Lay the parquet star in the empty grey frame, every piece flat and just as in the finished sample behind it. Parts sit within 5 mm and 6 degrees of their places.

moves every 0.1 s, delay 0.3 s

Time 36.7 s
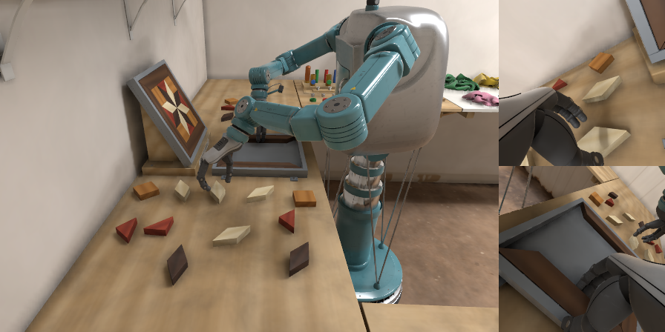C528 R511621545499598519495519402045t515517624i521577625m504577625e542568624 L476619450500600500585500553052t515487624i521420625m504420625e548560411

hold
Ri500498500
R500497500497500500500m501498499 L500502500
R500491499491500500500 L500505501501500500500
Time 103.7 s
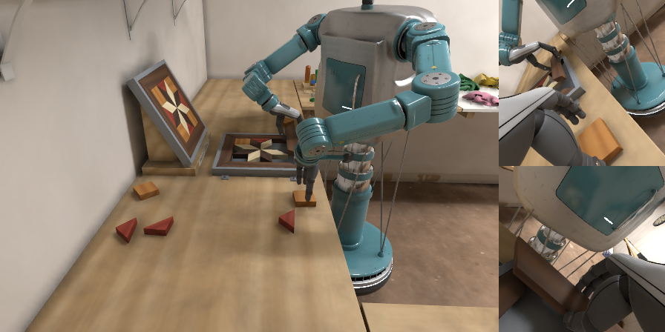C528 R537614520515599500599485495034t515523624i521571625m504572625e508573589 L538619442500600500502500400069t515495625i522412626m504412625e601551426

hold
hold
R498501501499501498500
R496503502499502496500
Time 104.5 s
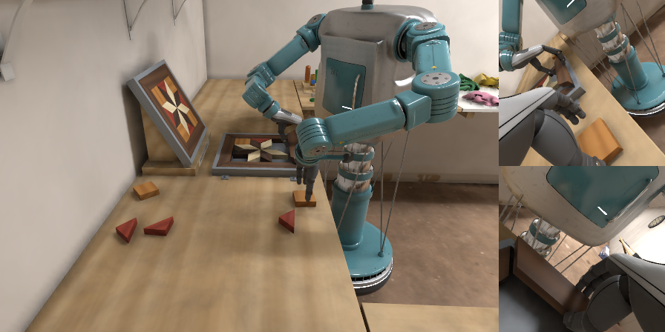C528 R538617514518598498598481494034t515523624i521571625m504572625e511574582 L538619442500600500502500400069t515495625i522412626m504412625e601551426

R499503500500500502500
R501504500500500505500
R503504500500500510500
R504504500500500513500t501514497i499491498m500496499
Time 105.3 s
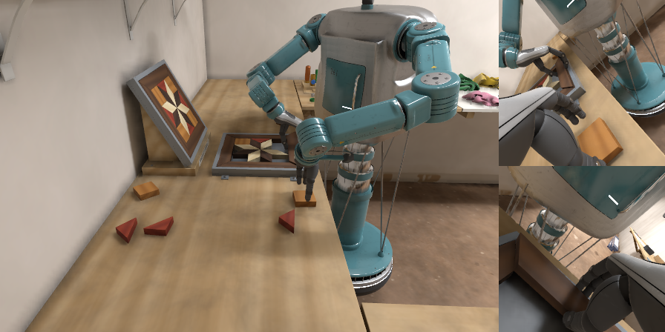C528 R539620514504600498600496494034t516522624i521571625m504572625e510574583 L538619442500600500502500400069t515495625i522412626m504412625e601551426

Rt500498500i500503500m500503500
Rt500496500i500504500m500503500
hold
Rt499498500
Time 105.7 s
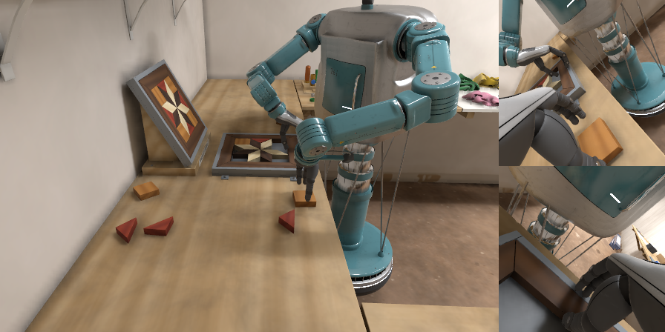C528 R539620514503600498600497494038t516521624i521573625m504574625e510574583 L538619442500600500502500400069t515495625i522412626m504412625e601551426

hold
R500500500500500499500
R498502500500500492500
R496504500500500486500
R498504500499500486500
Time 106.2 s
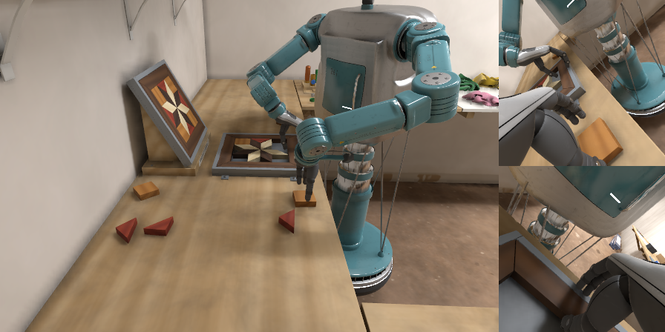C528 R539620514503600498600497494044t515517624i521577625m504576625e510574583 L538619442500600500502500400069t515495625i522412626m504412625e601551426

R501502500499500490500
R503501500
R503501500
R502500500500500500500
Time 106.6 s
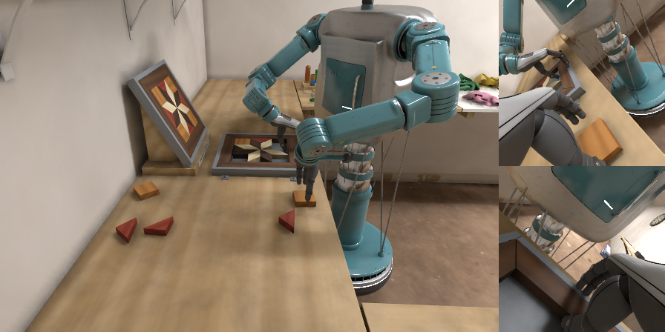C528 R538621514519598498598481494044t515517624i521577625m504576625e512576582 L538619442500600500502500400069t515495625i522412626m504412625e601551426

hold
hold
R499494500500500506500 L500503501
R497488500501500511500t500498500i500503500m500503500 L500506501
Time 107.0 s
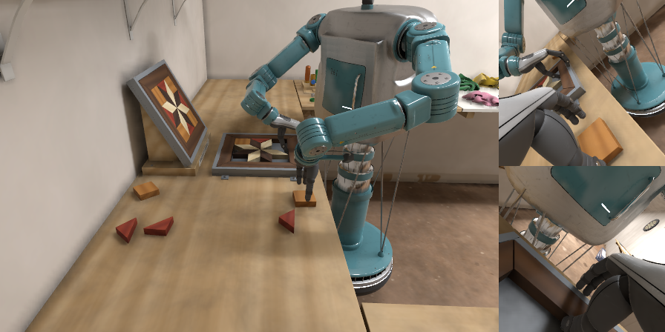C528 R539621514523597498597477494045t515516624i521577625m504576625e513577582 L538619442500600500502500400069t515495625i522412626m504412625e601551426

R494481503501502508500t500497500m500504500 L500509501
R490479507500504503500i500503500 L500511500
R481486513500508501500 L499511500
R472495519501512501500 L499508500t501499500m500503500
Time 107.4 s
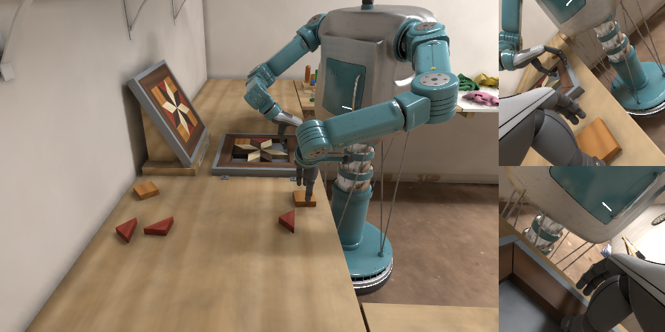C528 R538618514513599498599487494047t515516624i521578625m504578625e511575583 L538621442500600500502500400069t515495625i522412626m504412625e601551426

R462499527501517501500e490494541 L500504500t501493500i499506500m500508500
R454500533500521501500e491492549 Lt500490500i499509500m500506500
R451500535500522501500 Lt500491500i500509500m500505500
R451501535501522501500 Lt500497500i500503500m500504500
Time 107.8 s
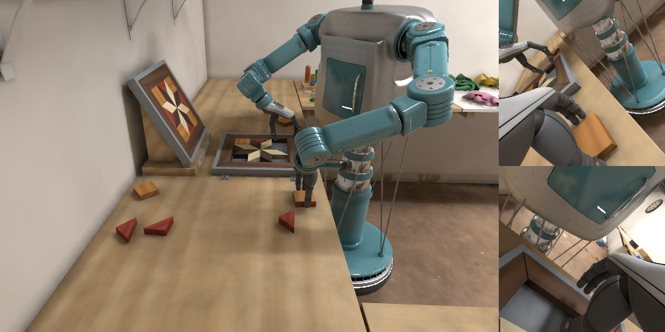C528 R529613521511599497597489480052t515513624i521580625m504580625e507572591 L538625442500600500502500400067t515495625i522412626m504413625e600553427

R450500534501522502500 Lt500499500m500501500
R450500535502522502500 L500500500t501493499i500504499m500502499
R451500535502522501500 Lt501486498i500508499m500504499
R451500535501521501500 Lt501485498i500509499m500505499
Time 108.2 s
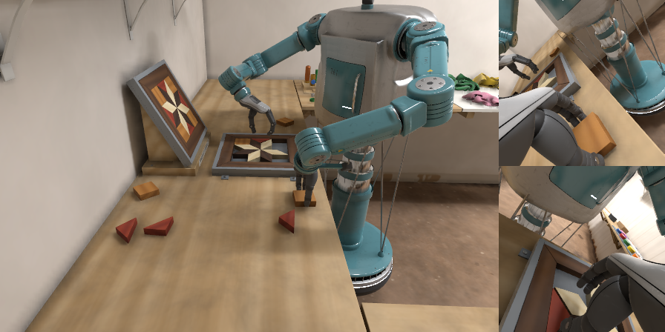C528 R508613535508600495586491450052t515513624i521580625m504580625e505569611 L538625442500600500502500400055t515489625i521419626m504419626e600553427

R450500535501521502500 L500495500t501484498i500511499m500508499
R451500535502522501500e501488520 L500489501
R451500534502522501500e500488516 L499482504
R450500534502522501500 L497477510500501500500t500484498
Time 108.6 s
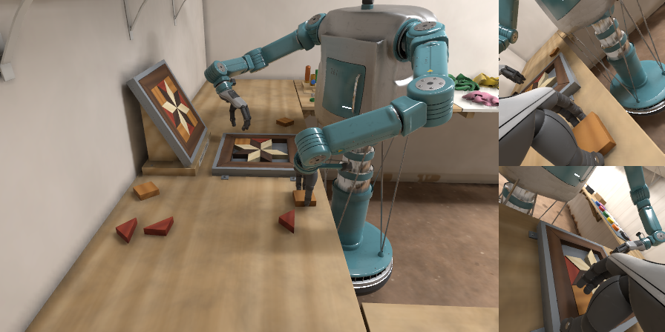C528 R487613551504600495566493425052t515513624i521580625m504580625e506565625 L538625442500600500502500400053t516487624i521420626m504419625e600553427

R450500534502522501500 L495477521499501499500
R450500534502522501500 L493481531498501498500e493490500
R450500535502522501500 L490489543498501498500e486492503
R452501534502522501500 L487496551498502498500
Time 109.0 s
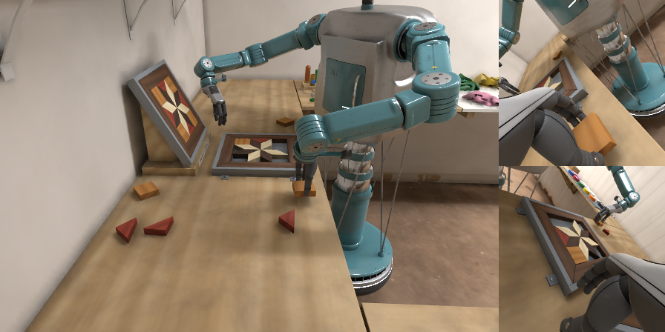C528 R465613565502600496538496408052t515513624i521580625m504580625e507561632 L537617445500600500501500400052t516487624i521420626m504420625e601551426

R458508529502520501500 L487500555498502497500
R466514523502517501500 L487500555498502497500
R476515515502513501500 L487500555498502498500
R485512509501509501500 L487500554498501498500e469500519
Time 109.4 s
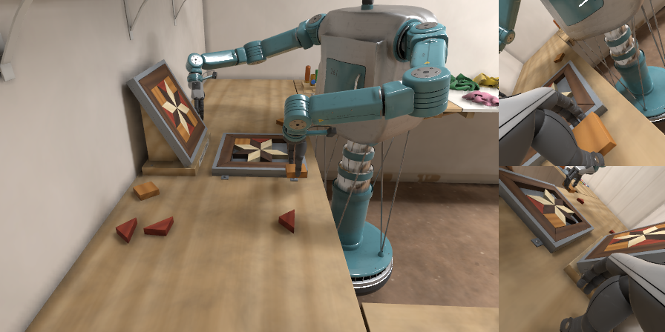C528 R445613580501600498507498400052t515513624i521580625m504580625e505558631 L533613464503600496499496400052t515487624i521420626m504420625e596548427

R493507504 L490502547498501498500e471499519
R498503501501501500500 L491503538499501498500
R500501499501500500500 L494505526499501499500
L497506516
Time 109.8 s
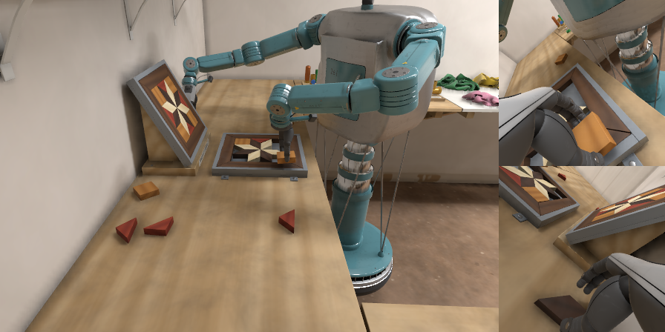C528 R436619586500600499489499401052t515513624i521580625m504580625e503558625 L528613487507599492497492400052t515487624i521420626m504420625e584549435

L499504508500501500500
hold
hold
hold
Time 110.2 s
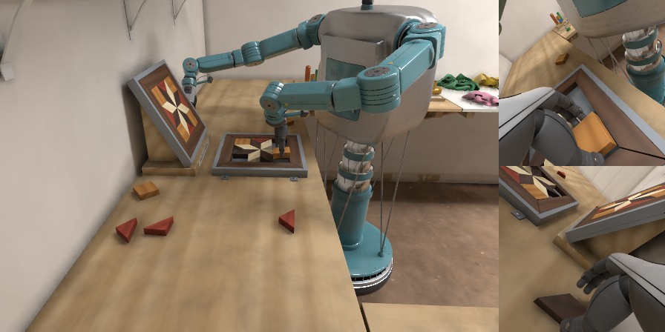C528 R436619586500600500489500401052t515513624i521580625m504580625e502559624 L526615497508599490495491401052t515487624i521420626m504420625e576550441

L499502499500499500500
L499504498
L499504499
L500504500
L499503501
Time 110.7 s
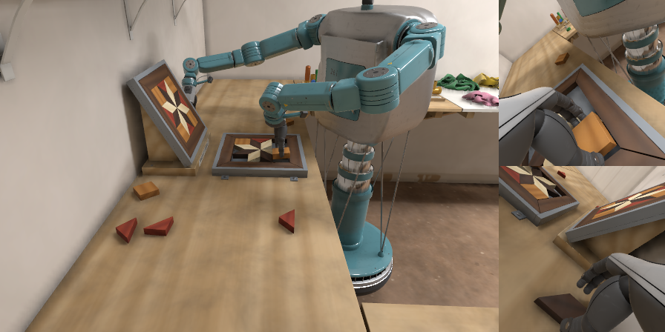C528 R436619586500600500489500401052t515513624i521580625m504580625e503559624 L526616497509599491496491401052t515487624i521420626m504420625e576551441

L499502501500500501500
L499503500501500502500
L501505499503500503500
L502506498506500505500
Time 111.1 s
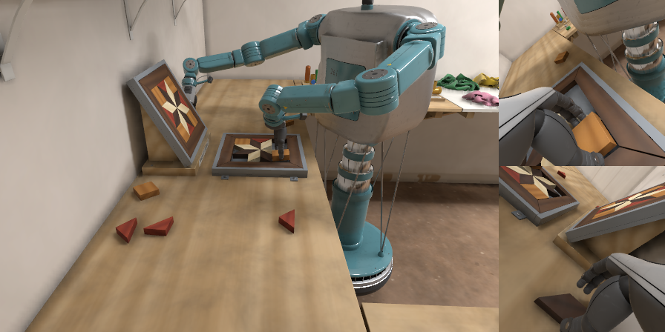C528 R436619586500600500489500401052t515513624i521580625m504580625e503559624 L525618497509599491496491401052t515487624i521420626m504420625e575552442

L502505497507500507500
L501503497505500505500
L501501499502500502500
hold
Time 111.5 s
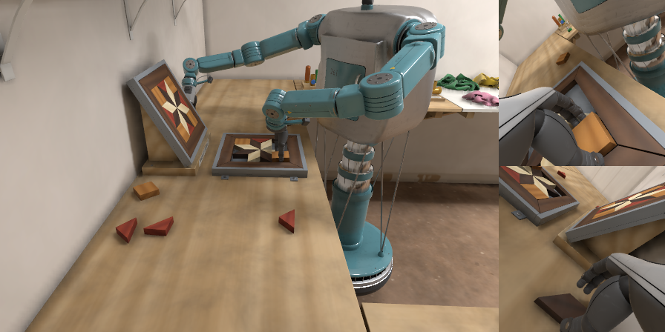C528 R436619586500600500489500401052t515513624i521580625m504580625e503559624 L525620497503600497496497400052t515487624i521420626m504420625e578554440

hold
R500502501 L500501500t500488499i499508499m500505499
R499506501499501500500 Lt500496500i500503500m500502500
R499510501 Lt500501500i500499500m500499500
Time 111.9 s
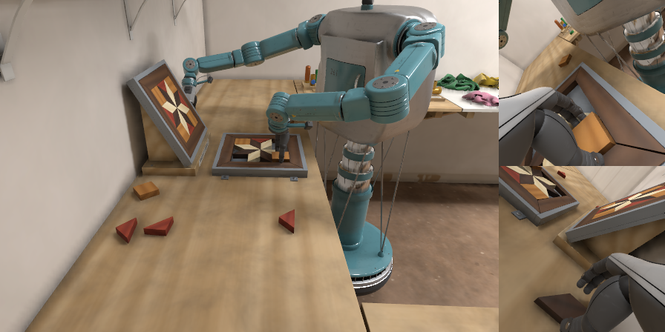C528 R436619586500600500489500401052t515513624i521580625m504580625e503559624 L526620497499600500496500400052t515487624i521420626m504420625e581556438

R500511500 Lt500501500i500498500m500498500
R500510499 Lt500501500i500497500m500497500
R499508500t500504500i500497500m500497500 L500500500t500502500i500497500m500497500
R499504500t500506500i500492500m500492500 L500495500t500503500i500496500m500496500
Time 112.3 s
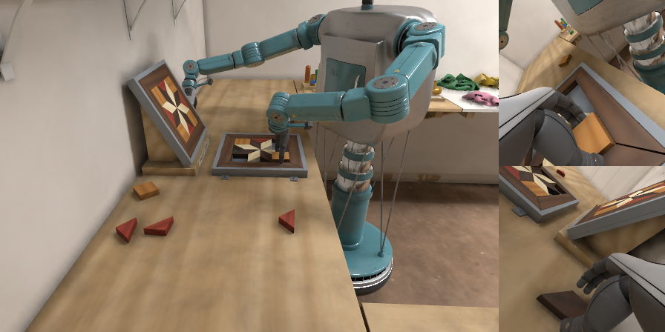C528 R435622587500600499488499401052t515513624i521580625m504580625e502559623 L526620497499600500496500400055t515490625i521420626m504419625e581556438

Ri500490500m500490500 L500488499t500497500i500502500m500503500
Rt500505500i500495500m500495500 L500483495500498500500i500502500m500502500
Rt500504500i500496500m500496500 L500483490500494500500t500491500i500505500m500503500e507488491
Rt500503500i500499500m500499500 L499489480500489500500t500497500i500502500m500502500e514489487
